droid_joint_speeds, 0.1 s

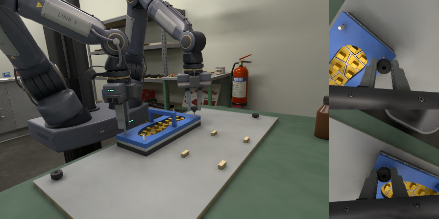R joints 21 33 50 118 -50 62 -150, 374 -125 84, 0 0 -100, -49 87 0, 22. L joints -45 41 -43 100 9 51 130, 460 127 84, 0 0 -100, 80 59 0, 23. Torso joints 432. Base. Camera 831 -477 266, -62 74 -25, 77 63 -6

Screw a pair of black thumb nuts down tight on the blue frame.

[-0.01, 0.09, -0.09, 0.05, -0.13, -0.10, 0.06, 1.00, 0.07, 0.09, 0.05, -0.02, 0.05, -0.08, -0.04, 1.00, -0.001, 0.000, 0.000, 0.00]
